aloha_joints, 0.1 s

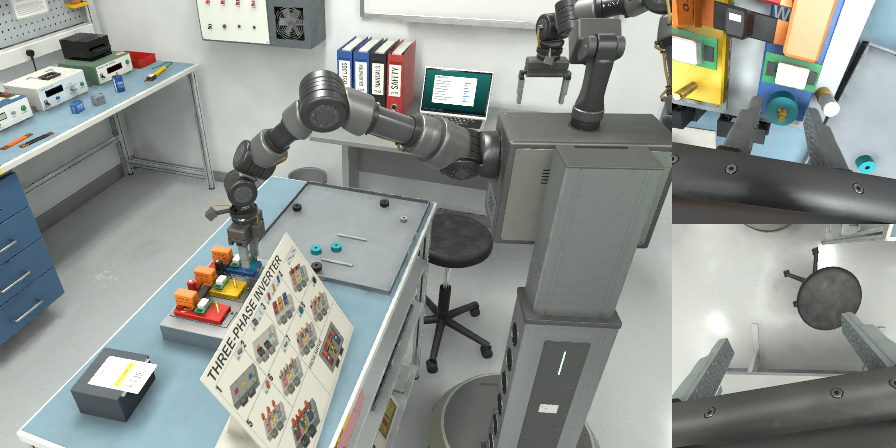R joints 154 -7 -134 95 -28 59 -160, 456 -2 348, 0 0 -100, 0 100 0, 110. L joints 33 129 -105 88 -26 33 -36, -42 786 96, -1 0 -100, 98 -19 -1, 43. Torso joints 716. Base. Camera -1118 423 928, 83 10 -55, 11 -99 -3
[0.573, 2.247, -1.831, 1.530, -0.449, 0.583, -0.626, 0.39, 2.688, -0.116, -2.340, 1.666, -0.483, 1.022, -2.784, 1.00, 0.716, 0.000, 0.000, 0.000]

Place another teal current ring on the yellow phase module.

[0.522, 2.312, -1.756, 1.607, -0.473, 0.584, -0.603, 0.39, 2.688, -0.115, -2.341, 1.667, -0.483, 1.021, -2.785, 1.00, 0.716, 0.000, 0.000, 0.000]
